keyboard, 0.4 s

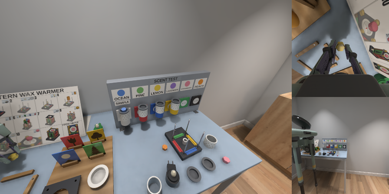R -581 422 234, 0 100 0, 24 0 97, 27. Base. Camera 499, 0 51 86, 100 0 0

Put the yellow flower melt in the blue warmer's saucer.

> d81 r44 w20 e6 x1
